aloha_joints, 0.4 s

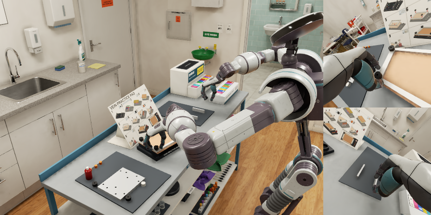R joints 97 71 -94 128 -135 66 -109, 598 -280 164, 0 1 -100, 100 -5 0, 24, tips 21 35 153, 30 80 155, 6 80 154. L joints 76 61 -77 115 35 -85 92, 663 334 87, 0 0 -100, -81 -58 -1, 39, tips 24 -27 153, 34 -86 154, 9 -86 154. Torso joints 530. Base. Camera -115 1495 1023, 48 -76 -44, -85 -52 -3
[1.325, 1.068, -1.340, 2.013, 0.604, -1.482, 1.614, 0.32, 0.024, -0.027, 0.153, 0.034, -0.086, 0.154, 0.009, -0.086, 0.154, 1.692, 1.234, -1.647, 2.241, -2.348, 1.158, -1.900, 0.20, 0.021, 0.035, 0.153, 0.030, 0.080, 0.155, 0.006, 0.080, 0.154, 0.530, 0.000, 0.000, 0.000]

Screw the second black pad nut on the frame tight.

[1.322, 1.069, -1.339, 2.025, 0.604, -1.491, 1.618, 0.30, 0.021, -0.029, 0.153, 0.034, -0.086, 0.154, 0.009, -0.086, 0.154, 1.692, 1.234, -1.647, 2.242, -2.349, 1.160, -1.899, 0.21, 0.021, 0.035, 0.153, 0.030, 0.080, 0.155, 0.006, 0.080, 0.154, 0.530, 0.000, 0.000, -0.001]
